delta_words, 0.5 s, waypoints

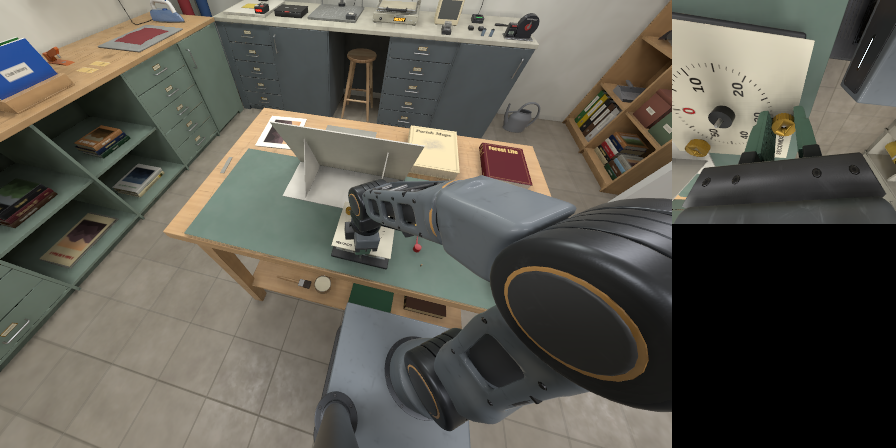R 70 533 294, 1 100 0, 5 0 -100, 26. Camera 630, 0 83 56, 100 0 0

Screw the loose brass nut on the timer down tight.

R right 0 cw 54 open 9
